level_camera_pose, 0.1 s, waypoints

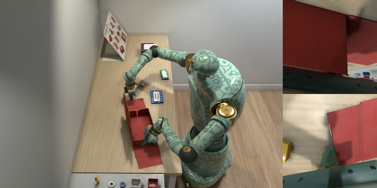R -94 1376 1319, 2 100 -9, 21 -9 -97, 0. L -12 1365 923, -57 82 -12, 21 0 -98, 2. Base. Camera 1389, -1 71 71, 100 2 0
R476844580502600491521491403000 L497841481443582488521500402002 B500500500

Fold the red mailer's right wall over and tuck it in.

R476843579507595471521470407000 L497843481442581488520500402000
